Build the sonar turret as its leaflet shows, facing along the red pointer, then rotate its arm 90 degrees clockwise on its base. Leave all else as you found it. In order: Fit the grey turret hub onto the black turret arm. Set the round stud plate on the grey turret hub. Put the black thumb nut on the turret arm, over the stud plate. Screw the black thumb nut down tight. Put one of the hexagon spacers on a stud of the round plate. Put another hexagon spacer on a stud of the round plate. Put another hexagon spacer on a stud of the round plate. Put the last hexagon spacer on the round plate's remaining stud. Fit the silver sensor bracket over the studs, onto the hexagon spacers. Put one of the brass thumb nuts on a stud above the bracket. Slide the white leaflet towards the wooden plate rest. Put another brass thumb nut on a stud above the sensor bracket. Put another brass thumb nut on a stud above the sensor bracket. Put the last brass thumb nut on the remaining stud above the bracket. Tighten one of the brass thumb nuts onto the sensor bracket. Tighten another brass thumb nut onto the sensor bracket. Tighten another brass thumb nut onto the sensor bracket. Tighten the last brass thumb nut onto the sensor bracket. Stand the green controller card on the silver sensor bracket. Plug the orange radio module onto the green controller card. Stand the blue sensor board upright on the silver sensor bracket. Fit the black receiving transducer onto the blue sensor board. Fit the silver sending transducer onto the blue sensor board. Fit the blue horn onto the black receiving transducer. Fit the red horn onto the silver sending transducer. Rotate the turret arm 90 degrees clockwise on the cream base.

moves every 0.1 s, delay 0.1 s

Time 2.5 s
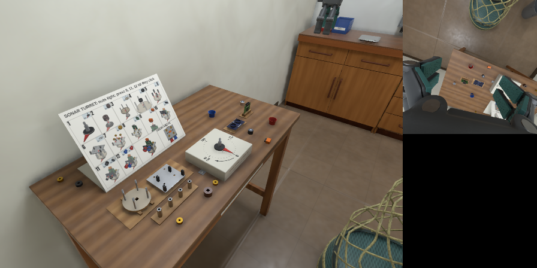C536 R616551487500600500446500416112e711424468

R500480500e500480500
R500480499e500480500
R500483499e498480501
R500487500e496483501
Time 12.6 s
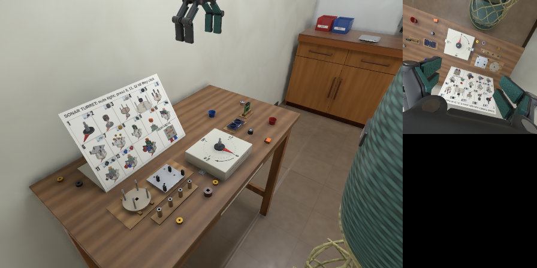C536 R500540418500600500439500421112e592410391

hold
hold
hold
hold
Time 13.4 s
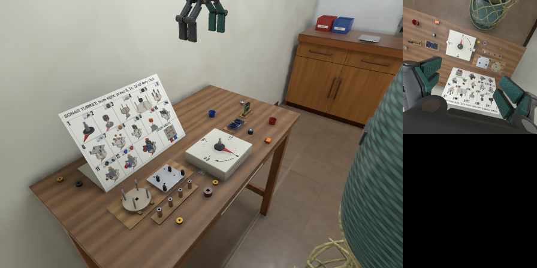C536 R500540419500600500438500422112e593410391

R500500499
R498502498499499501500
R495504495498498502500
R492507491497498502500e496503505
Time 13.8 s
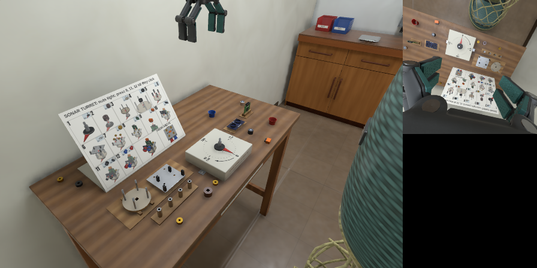C536 R500540418499600500438499421112e592411392

R490510487496497503500e494504506
R486512483495496505500e494505511
R484513481494495507500e494506514
R482515479493495507500e493508517
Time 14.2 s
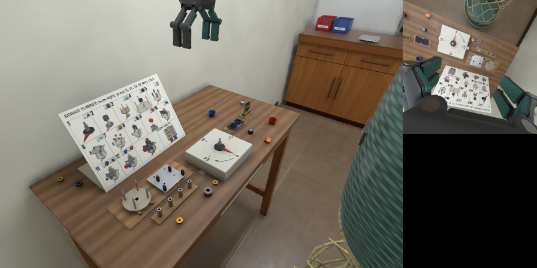C536 R495544413495600494442492419112e590412395

R480517475492494508500e491510520
R478517472492494510500e491511522
R477516470491494511500e491513524
R476515468491495512500e490515526
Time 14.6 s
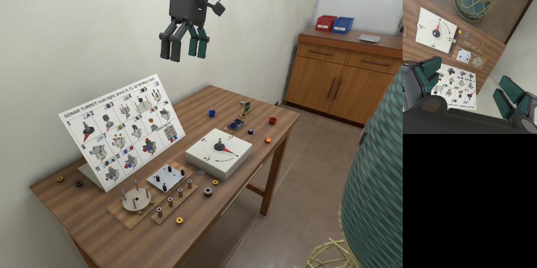C536 R487551403484597482451477416112e586416402

R476515467491496513500e490517528
R475514468491496513500e489520530
R475512468491497514500e489522532
R475511469492498514500e489524534
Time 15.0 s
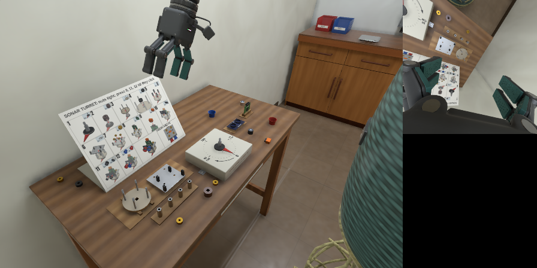C536 R475559388467589467465457417112e579426416

R476509471493500514500e490526535
R478508473493502514500e490529535
R479508477494503514500e491531536
R481508481496504512500
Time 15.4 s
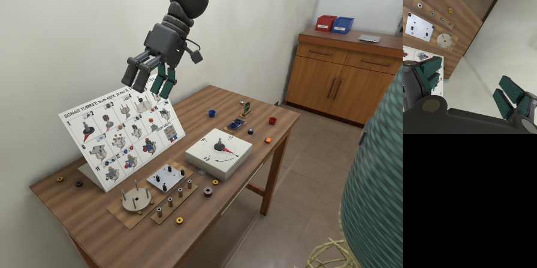C536 R465562377453579460473444422112e575434425

R483508485497506511500
R485507488498507510500e493538537
R487507493499508508500e493539535
R489508497500510505500e494540533
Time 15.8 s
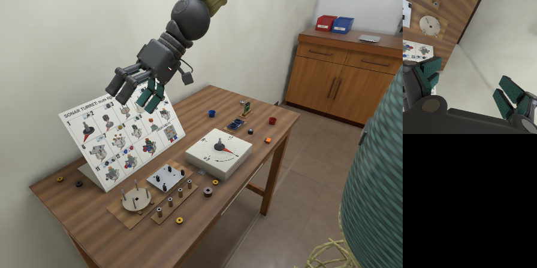C536 R458566370438568461477437426112e571447439

R490508500501512503500e495542532
R492508504502513501500e496543530
R495508507502513499500e497543528
R500509509502512497500e498543527
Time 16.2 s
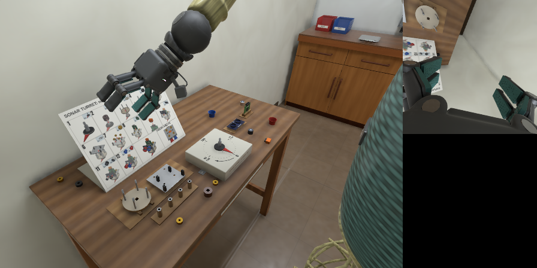C536 R453569370430566474467437429112e569464451

R504510511502512495500e500542525
R508512513503511492500e501541522
R512514513503510490500e501539519
R516513513503508489500e502538517
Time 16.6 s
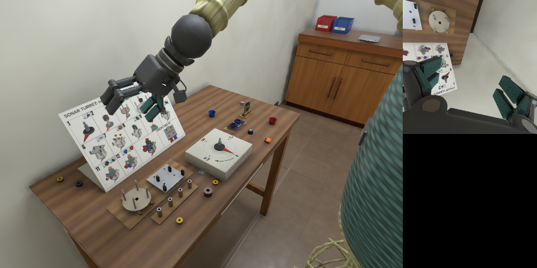C536 R455574375432573489450443435112e568481461

R520514512503507488500e504537517
R523514512503506487500e504537515
R524513511503504486500e504536513
R526512511502503485500e506534512
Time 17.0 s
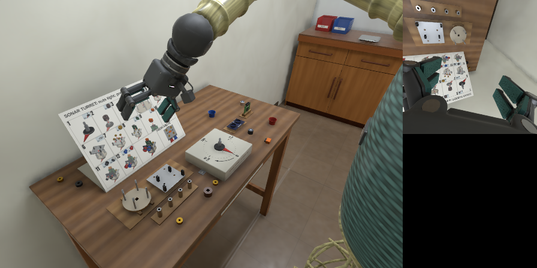C536 R465580381448585499433458439112e571501470

R527511510502502485500e506531510
R528509509502500486500e506528508
R528508507501499486500e507526508
R527506507501499486500e505526506
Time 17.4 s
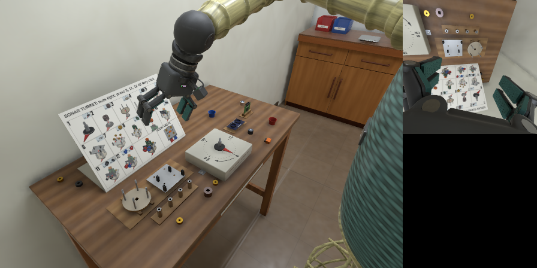C536 R475584385465594502425473439112e574511474

R525505507501499487500e505522505
R523504506500498488500e506521505
R521502505500497490500e506518504
R519501505500497491500e504515502
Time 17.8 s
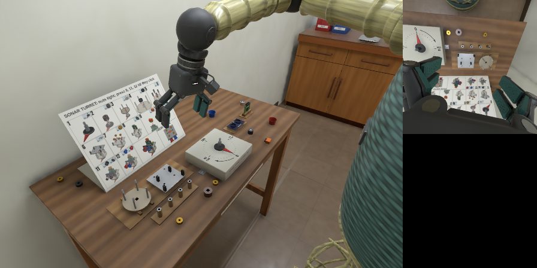C536 R487586388483599502423488438112e577522476

R517501504500498491500e503514502
R514500503499498493500e503510501
R511501502499498494500e502508503
R509500501500499496500e503507502
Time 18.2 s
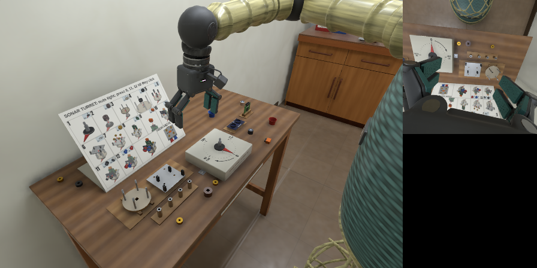C536 R495587390495600500424497435112e580528478

R506500501500499497500e500505500
hold
hold
hold
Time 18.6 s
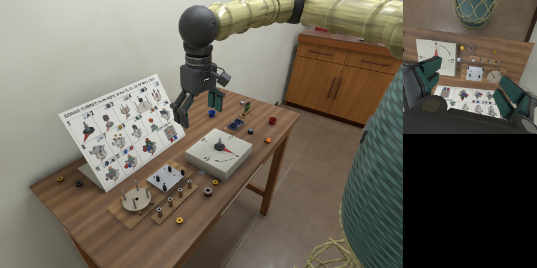C536 R497587391500600500426500433112e580530478

hold
R501508499500507500460
R503519498500515500460
R505533497500524500460
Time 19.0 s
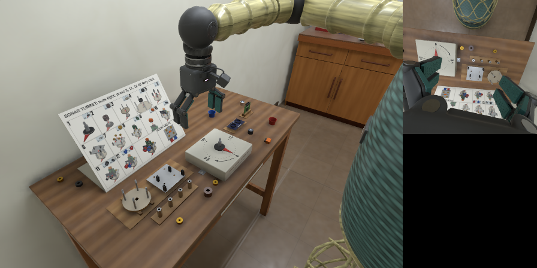C536 R497588391500600500423500436111e580530478

R506544496500532500460e502527500
R508553494500539500482e502535499
R509558494500542500500e504540498
R508559493500544501500e504540496
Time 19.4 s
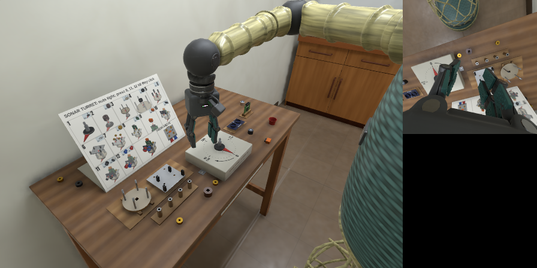C536 R500609389501600500401500485052e581546478

R508559493500544501500e504541494
R507553494500539500500e505539494
R506545495500533500500e506535494
R505532496501525501500e505526495
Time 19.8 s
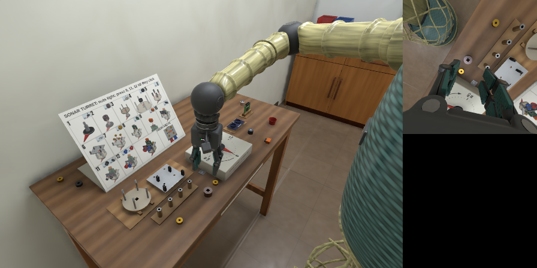C536 R504633386501600500410501545052e583562475

R503521497501516501500
R501510498500508500500
hold
hold
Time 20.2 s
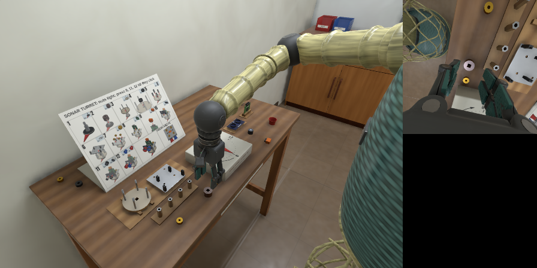C536 R505641385500600500422500562052e584566474

hold
R500509497
R500519496
R500526495500499501500
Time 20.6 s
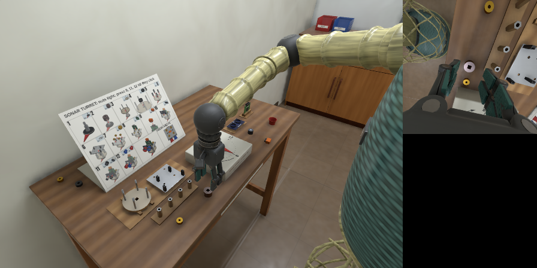C536 R505644385501600500422500562052e583567474

R500527497e501516495
R500524498e502515496
R500517499e501510497
R500508500
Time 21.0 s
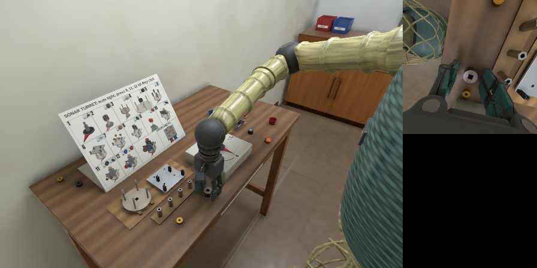C536 R505655383500600500421500562052e583573472

hold
hold
R500499500500500500460
R500500500500500500460
R500500500500500500460
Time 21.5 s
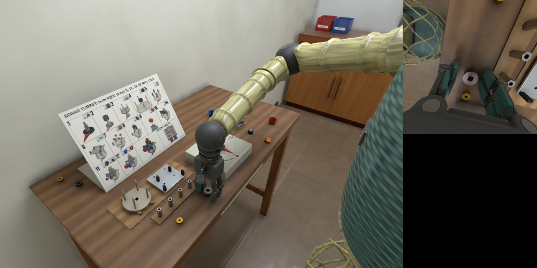C536 R505656384499600500421500562042e583574472

R500500500500500500469
R500498500
R500490500
R500480501
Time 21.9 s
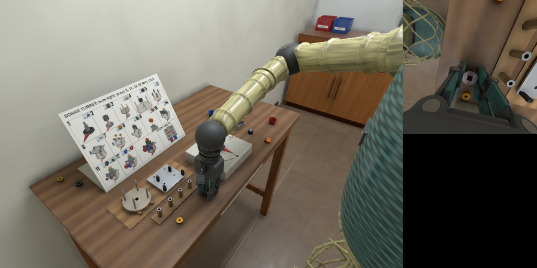C536 R505656384499600500421500562027e584574472

R501468506e504483507
R504460514e511478511
R508462531500499499500e525473518
R511469547500498499500e537473520
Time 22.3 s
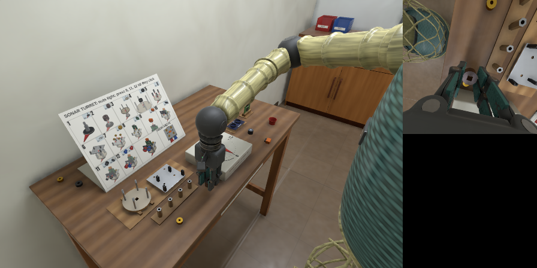C536 R505643387499600500421499562027e586567475

R514477555500498499500e546476520
R515481556500498500500e546478516
R514483555500497500500e546479514
R513483553e544481511
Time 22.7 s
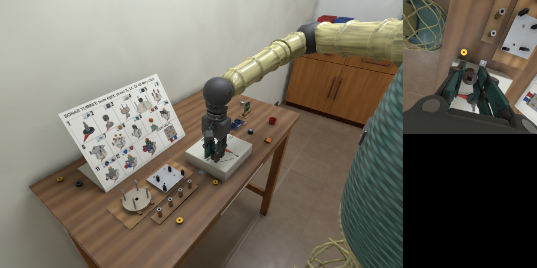C536 R511632409499600500419500559027e604556483

R512486546501498499500e536483508
R510489537e528489505
R506496525e519495503
R503502515500499500500
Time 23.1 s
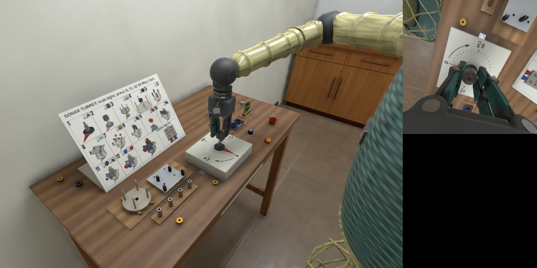C536 R517626430500600500418500557027e622549487

R501506507
R500507501
R500506499
R500504499
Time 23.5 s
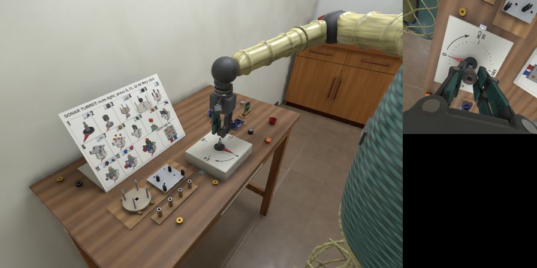C536 R518628433500600500417500556027e624550487

R500503500
R500503499
R500502499
hold
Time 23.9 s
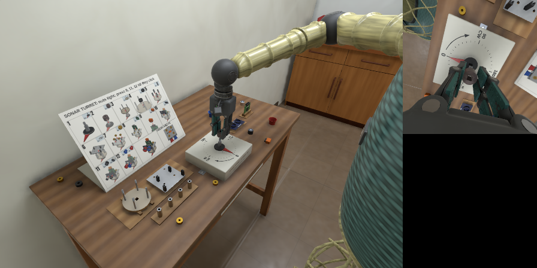C536 R518630433500600500417500556027e623550486

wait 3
R499500499
R497501497501499500500
R497502496
R499503498
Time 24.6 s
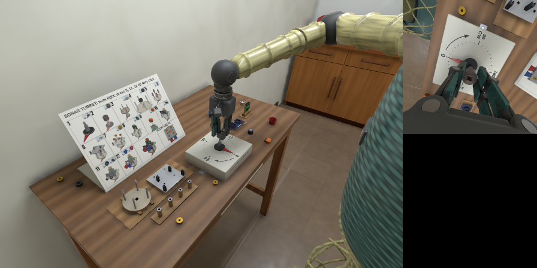C536 R517630433500600500417500555027e622550486

R500505500
R500505500
R500505499
R500505499
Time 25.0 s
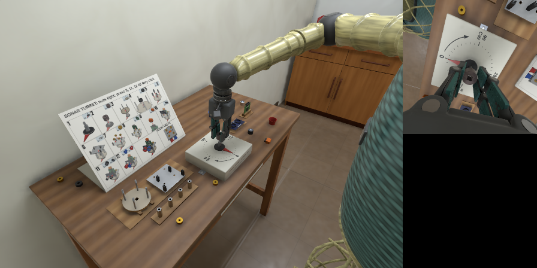C536 R517632432500600501417500555027e622551486

R500505499
R500505500
R500505500
R500505500
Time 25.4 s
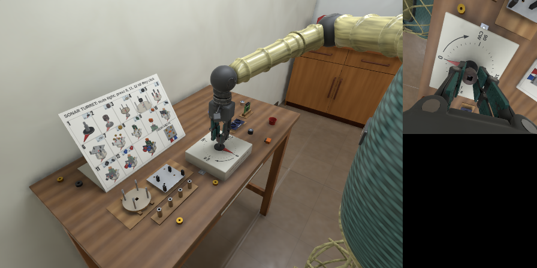C536 R517635432500600501417499555027e622552486

hold
R501501500
R501501499
R500502499
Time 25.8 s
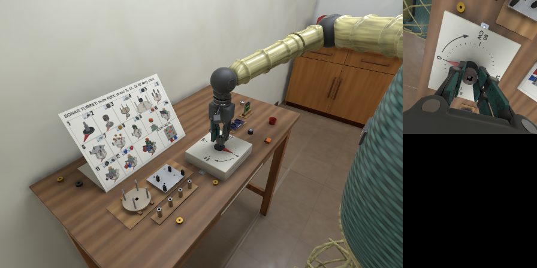C536 R517636432500600500417499555027e622552486

R499502500
R499501500
R500501500
R500502500
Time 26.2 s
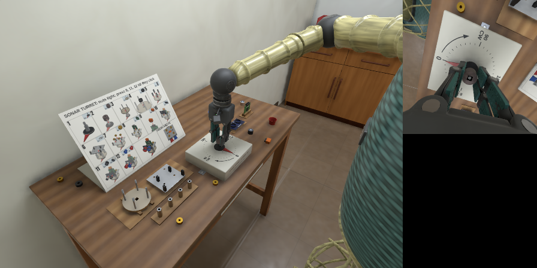C536 R517637432500600501417500555027e621553486

R500504500
R500505500
R500506500
R500506500
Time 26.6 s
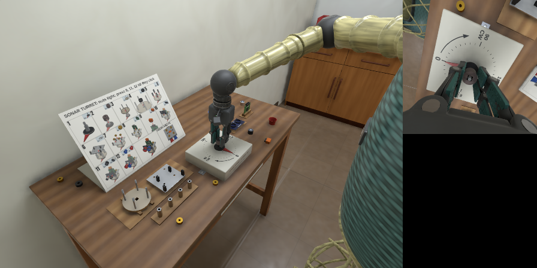C536 R517638432500600500417500555027e621553486

R500506500e500505499
R500505500e501506499
R500505500
R500506500
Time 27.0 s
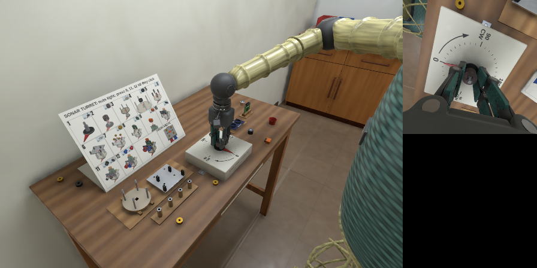C536 R517641432500600500417500555027e621555485

R500506500
R500505500
R500500500
hold
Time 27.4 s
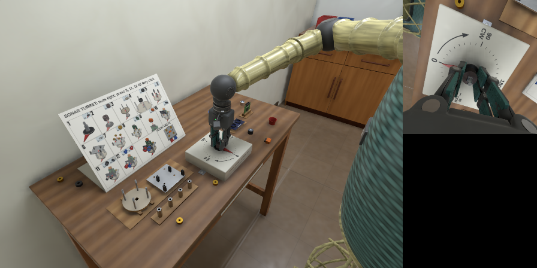C536 R517642432500600501417499555027e621556485

hold
hold
hold
hold
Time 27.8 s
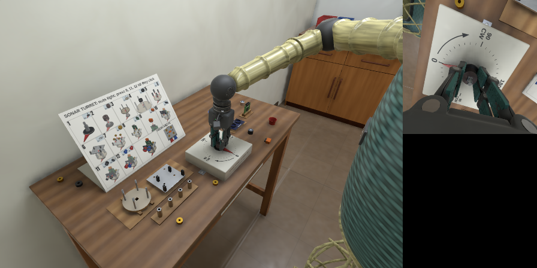C536 R517642432500600501417499555027e621556485

R500500500500500500529
hold
hold
hold
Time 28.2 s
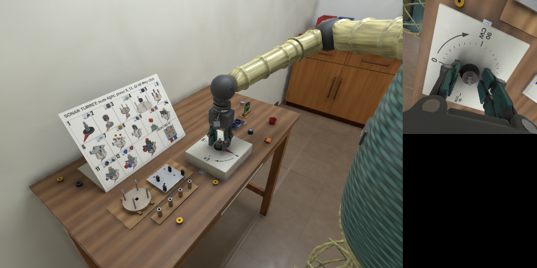C536 R517642432500600500417500555057e621556485

R500495499
R500485499
R496473497500502500500
R490461492500506500500e490487501
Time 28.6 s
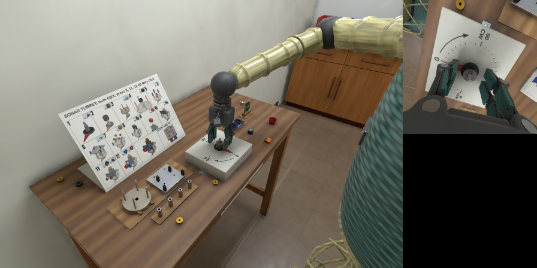C536 R517638432500600501417499556056e621554486

R478463483500514500500e476491499
R462479470500524500500e455502494
R452496461500531499500e438512487
R448505458500534499500e435517482
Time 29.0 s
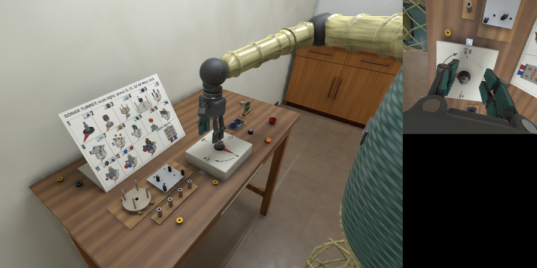C536 R505626423499600500435499576056e611551485

R448508458500534500500e438517479
R450509458500534501500e439519474
R449509458500534501500e443519472
R448509458500534501500e445520468
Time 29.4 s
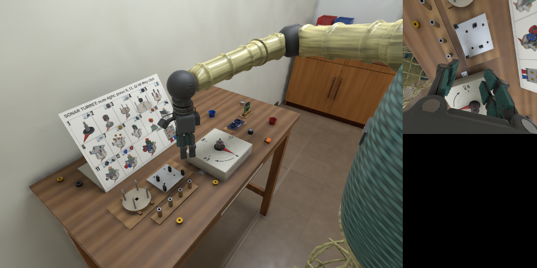C536 R483629405501600500480500598056e583558476

R448509459500535501500e447518465
R448508459500535501500e449515463
R451508460501533501500e453516461
R456507464501530501500
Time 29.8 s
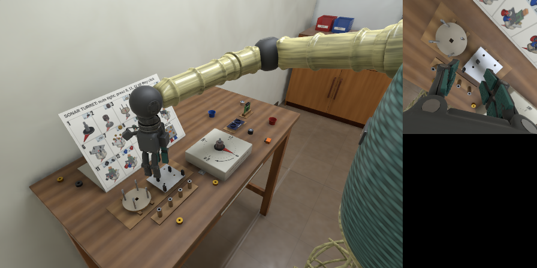C536 R460633387501600500532500595056e559566461

R464506470500524501500
R474505479500517502500
R485503489500510502500
R494501497500504501500
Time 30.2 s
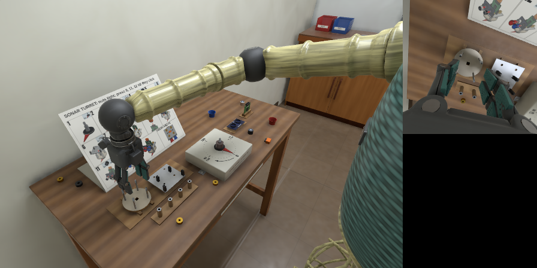C536 R446635376501600500561500579056e543571446

hold
hold
R500500500500500500540
R500500500500500500540
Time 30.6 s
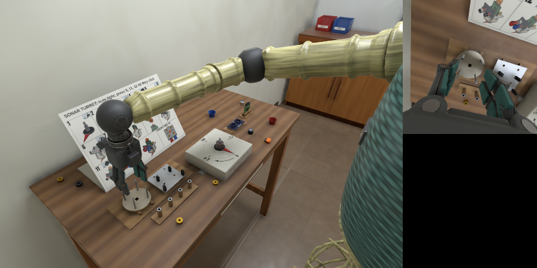C536 R445635376500600500562500579056e543571446

R500500500500500500540
R500500500500500500535
hold
hold
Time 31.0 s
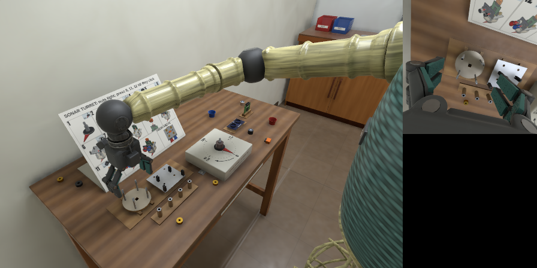C536 R445635376500600500562500579105e543571446

R500501499
R500508499
R499518499
R499528500e503516495
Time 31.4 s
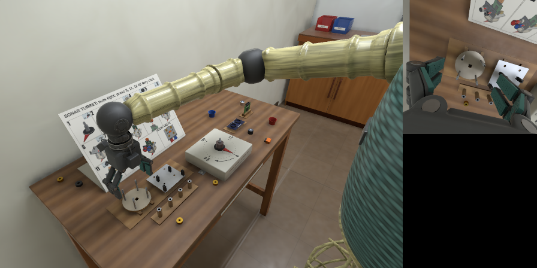C536 R445638376500600500562500579105e543571445

R498533500500500501500e503520493
R499534499
R499531499
R500525499
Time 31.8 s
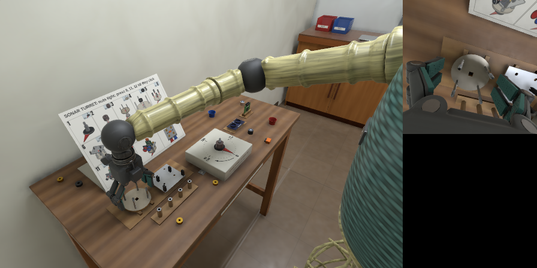C536 R444653375500600500562500579105e543580442

R500517499
R500508500
R500503500
hold
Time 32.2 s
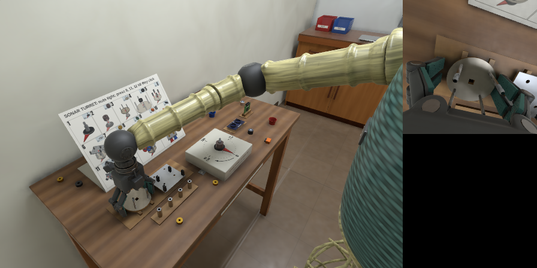C536 R444658375500600500562500579105e544582441

hold
R500499499501500500460
R500499500501500500460
R500500500500500500460
R500501500500500500460
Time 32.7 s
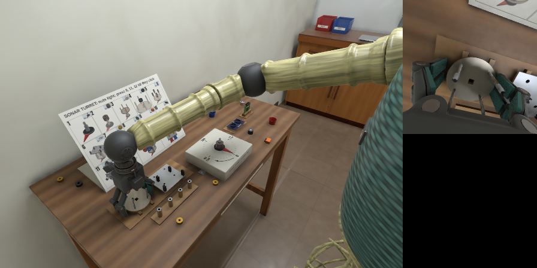C536 R444658375500600501562500579091e543581441

R500500500500500500490
R500492500500500500490
R501481500500500500490
R505466504
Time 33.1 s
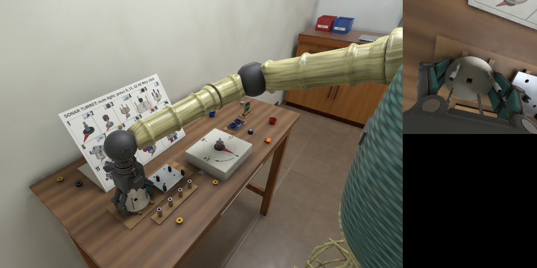C536 R444656375500600501562500579090e543580442

R511457509e509483518
R525462520
R538473531
R545482538
